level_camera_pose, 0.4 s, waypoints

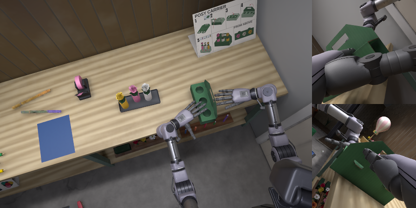R 314 1296 463, -44 90 5, -90 -43 -10, 28, tips 56 104 74, 30 140 101, 5 154 101, -20 144 98, -44 119 89. L 124 1354 401, 52 79 33, -65 61 -45, 96, tips 118 1 52, 31 -146 94, 5 -155 101, -20 -145 97, -45 -123 84. Base. Camera 2144, -7 94 34, 100 8 0
R578824366456590505410457490028t500500500i500500500m500500500r500500500l500500500 L531839350552579533435561455096t500500500i500500500m500500500r500500500l500500500 B500500500

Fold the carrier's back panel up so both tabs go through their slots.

R580824366457590505410458490026i500503496m500496504l499502497 L531841349551580532434560454096t500501500i500502503m495502502r500501501
